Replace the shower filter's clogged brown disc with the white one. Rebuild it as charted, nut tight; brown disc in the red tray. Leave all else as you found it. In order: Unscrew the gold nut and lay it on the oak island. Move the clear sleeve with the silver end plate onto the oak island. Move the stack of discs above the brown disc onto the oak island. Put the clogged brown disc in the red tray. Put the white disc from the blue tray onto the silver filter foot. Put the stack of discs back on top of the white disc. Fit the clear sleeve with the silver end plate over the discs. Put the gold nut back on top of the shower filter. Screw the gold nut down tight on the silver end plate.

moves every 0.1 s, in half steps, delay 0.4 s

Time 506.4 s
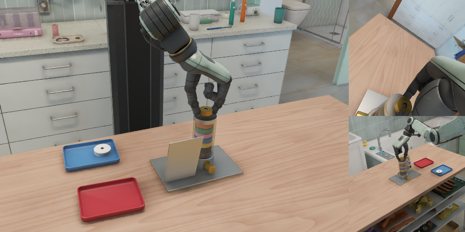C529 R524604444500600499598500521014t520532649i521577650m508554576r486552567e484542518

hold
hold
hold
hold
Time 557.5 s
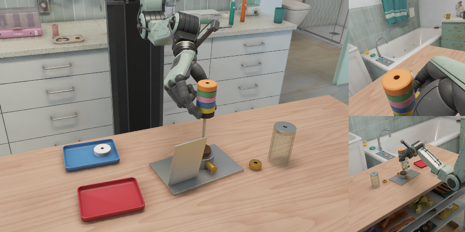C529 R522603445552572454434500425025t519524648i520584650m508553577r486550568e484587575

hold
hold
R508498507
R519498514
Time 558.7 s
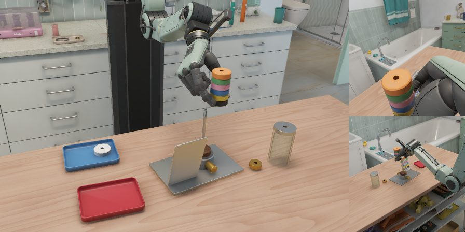C529 R533599451552572454434500425026t519524649i520584650m508554576r486551567e487587577

R556540537
R545556530
R530568519
R516578511
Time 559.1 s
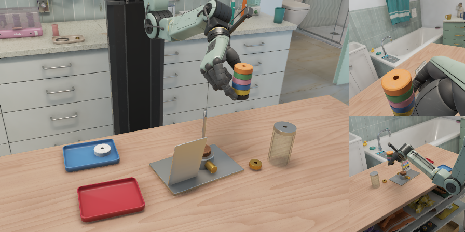C529 R548599461551572454434500425026t519524649i520584650m508554576r486551567e491588581

R505582506
R501580502
R499578502
R499576502
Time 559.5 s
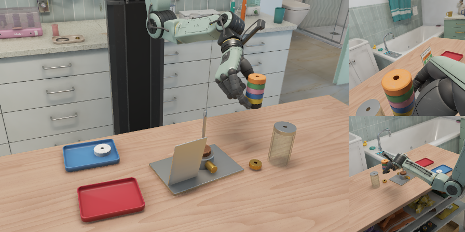C529 R558611468552572454434500425026t519524649i520584650m508554576r486551567e492588584

R500564500
R500550500
R498534501
R498524501
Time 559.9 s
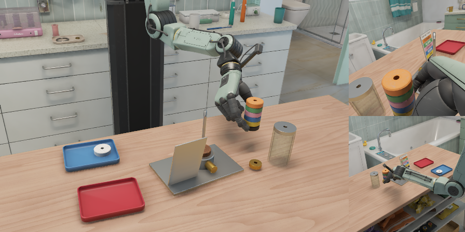C529 R559629469552572454434500425026t519524649i520584650m508554576r486551567e491589585

R498516499
R500514500
hold
hold
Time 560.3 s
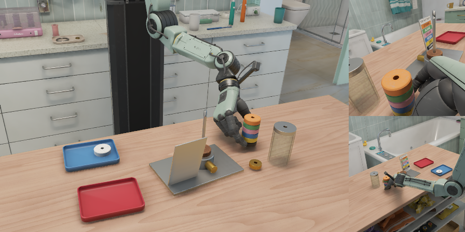C529 R559642469552572454434500425026t519524649i520584650m508554576r486551567e492588584

hold
R500502500t501511498i502489498
R500502500500498500500t500504499i500496499
Rt500499500i500501500
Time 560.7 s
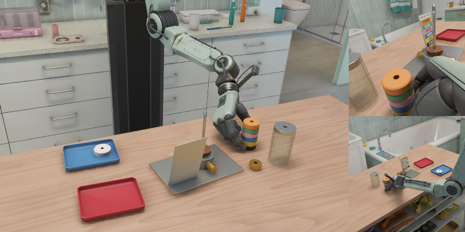C529 R559644469552572454434500425025t520525649i520584650m508554576r486551567e493588584

hold
Rt500499500i500501500
Ri500501500
Rt500497500i500503500
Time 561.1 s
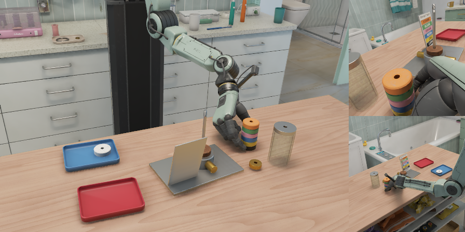C529 R559644469552572455434500425026t520524649i520585650m508554576r486551567e492588584

R498500501t499493500i500509500m500499504r500499503
R492496506500502500500t499489500i500513500m500500507r500497507
R486488513t499490500i500513500m500500507r500497508
R479472521501500502500t500496500i500505500m500500507r500498508
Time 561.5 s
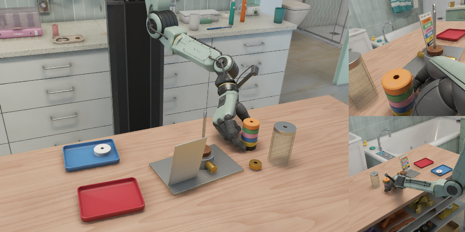C529 R559644469553572455435500424028t520522649i520586650m508554576r486551567e492588584

R467458526503500503500t500502500i500499500m500499506r500500505
R447446518505500506500m500499505r500500504
R430440502506500508500
R421446479508500509500m500500502r500500501
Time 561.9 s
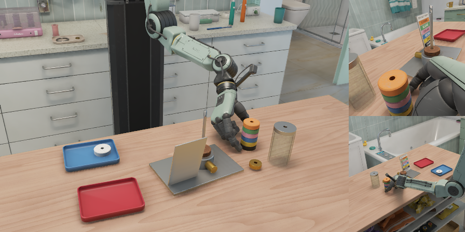C529 R557643470552572454434500425044t520513649i520598650m508554582r486548574e491589586

R417454457508500509500
R416462444508500509500
R420470439508502509500
R425484434506502508500
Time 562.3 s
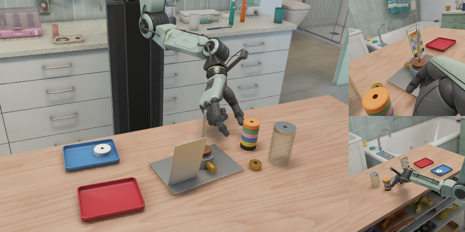C529 R546632474549576457434500425041t520515649i520598650m508552588r486548579e484591592

R434496435506500508500
R451502448504500507500
R471504464503502505500
R486502483
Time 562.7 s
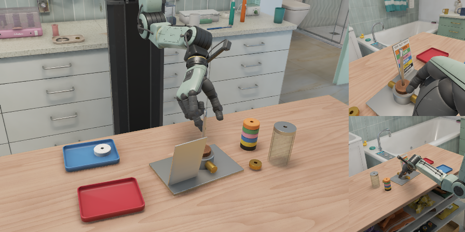C529 R527624463544581462434501425041t520515649i520598650m508553590r486548580e483590587

R497500497
hold
hold
R509512492
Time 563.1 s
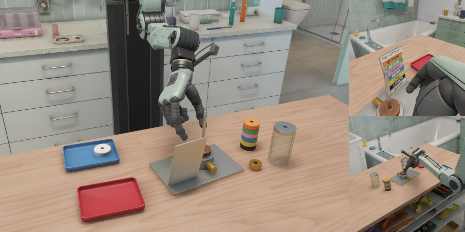C529 R516624451540585465434501425041t520515649i520598650m508553590r486548580e483588578

R518522482
R526530476
R528536475
R522532481
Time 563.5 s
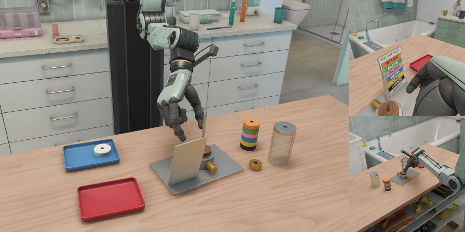C529 R516624451540585465434500425041t520515649i520598650m508553590r486548580e483588577

R512526489
R506514495
hold
hold
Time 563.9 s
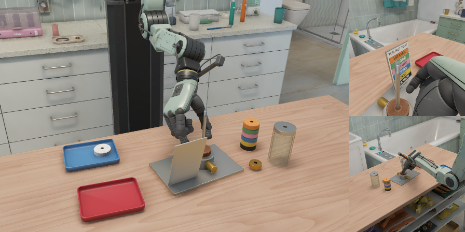C529 R521631446540585465434500425041t520515649i520598650m508553590r486548580e486586572

Rt500501500i500498500
Rt500505500i500495500
R498500501
Rt500504500i500495500
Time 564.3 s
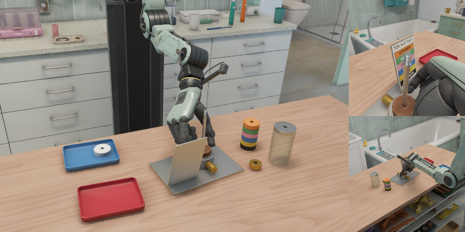C529 R523634445540585465434500425041t520515649i520598650m508553590r486548580e487585570

Rt500504500i500495500
Rt500504500i500495500
Ri500495500
Rt500504500i500495500
Rt500504500i500495500
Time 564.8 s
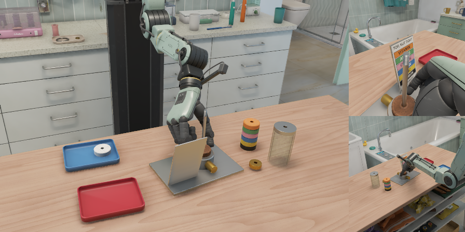C529 R522634445540585465434500425034t520519649i520593650m508553590r486548580e487585571

Rt500499500i499500500
Rt501507499i501492499m500500499r500500499
Rt501516497i502484496m500499496r500500497
Rt502523495i504477494r500500496
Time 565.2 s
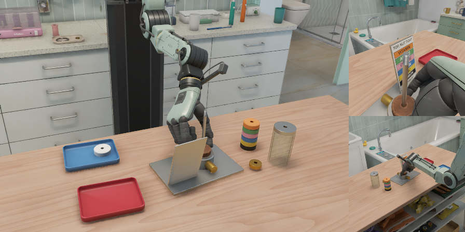C529 R522634445540585465434500425027t519523649i520587650m508553590r486548580e487585571

R500492500m500500496
R502484501t502523495i504476494m500500496r500500497
R502472501i503477494m500500496r500500497
R500462500t503523495m500500496r500500497
R500456500m500500496r500501497
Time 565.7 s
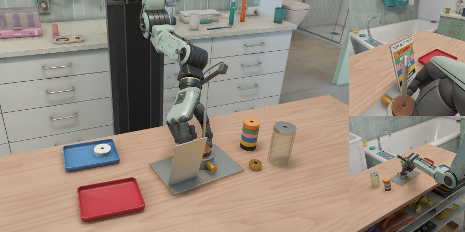C529 R522634445540585465434500425025t520525649i520586650m508552586r486548576e487585571

R500450500m500500496r500501497
R500444500
R500444500m500501497r500501497
R498448501
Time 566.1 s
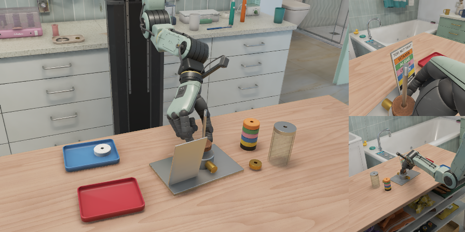C529 R522629445540585465434500425024t518525649i521585650m508552581r486548573e487585571

R499448502
R500448500t505523494m500501499r500502499
R500448500
R500448500
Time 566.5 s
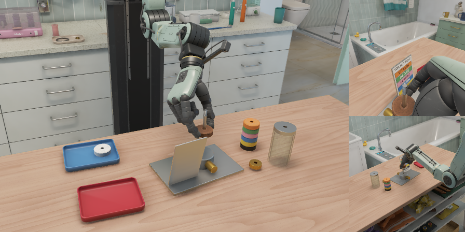C529 R522618445540585465434500425024t518525649i520585650m508553577r486550569e487585570

R500450500
R500456500
R500464500
R498480501
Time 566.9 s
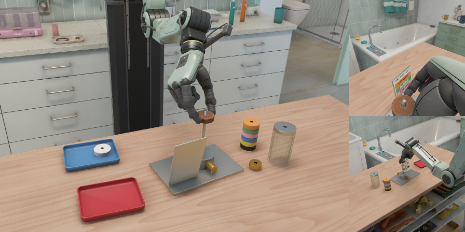C529 R522607445540585465434500425025t519525648i520585650m508554576r486552568e488584568

hold
R500506500
hold
R498502499t501521496i502479495
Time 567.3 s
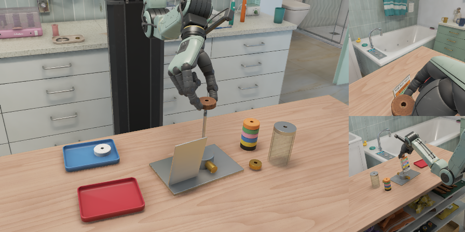C529 R522598445540585465434500425025t521526648i521585650m508554576r486552568e489583565

R486500492t501518497i502482496
R470500481t501516497i502484496
R448500466500502500500t501515497i502485497
R429500452t501514497i502486497
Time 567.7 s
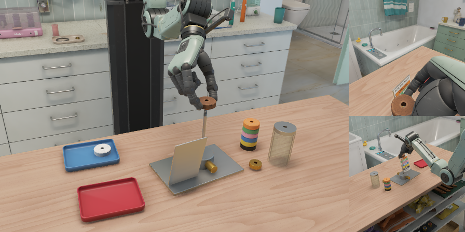C529 R522598445540585465434500425025t521526648i520585650m508554576r486552568e489583565

R416500444500502500500i502487497
R413500443t501513498
R413504443500504500500i501488498
R413510443t500512498
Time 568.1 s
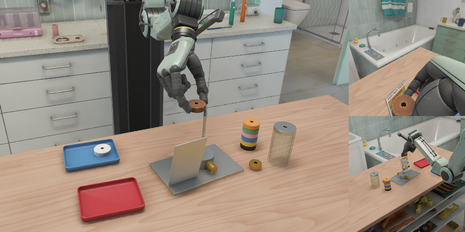C529 R514599439539585465433500426025t520525649i520585650m508554576r486552568e487582563

R416522444498504501500
R420538447
R428556454
R437568461500502500500
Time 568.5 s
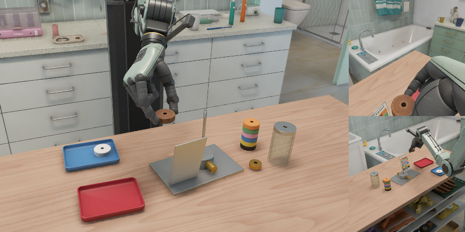C529 R494599426539585465432501427025t520525649i520585650m508554576r486552568e481578554

R449580468
R462586474
R470582481
R476570483
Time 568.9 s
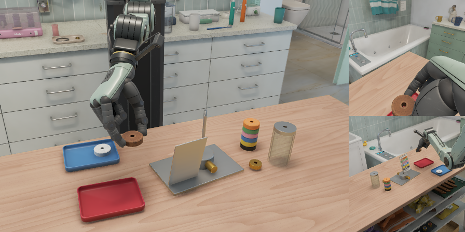C529 R477609415539585464431501428025t520525649i519585650m508554576r486552568e474573546

R477564485
R484556491
R493552496
R499546498
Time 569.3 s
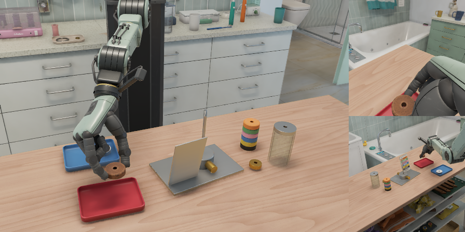C529 R468627409539585464431501428025t520525649i519585650m508554576r486552568e470568540

R501534498
R500520500
R499508502
R501504502
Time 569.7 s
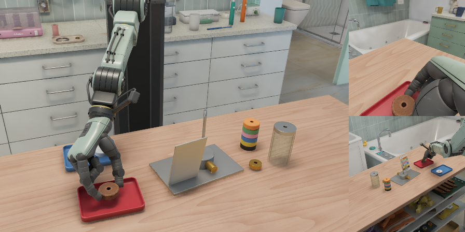C529 R465639407538585464431501428025t520525649i519585650m508554576r486552568e468561532

R501504502
hold
Rt500507499i501492499
Rt500502500i500498500
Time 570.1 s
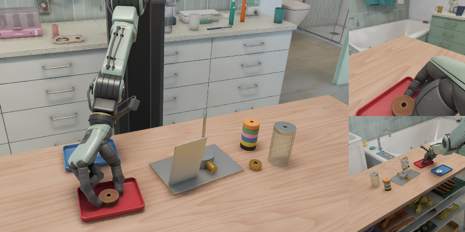C529 R465643406538585463431500428025t520525649i520585650m508554576r486552568e467554527

R501504502500498500500t500499500i500501500
hold
Rt500499500i500501500
Ri500501500
R499500502t500496500i500504500
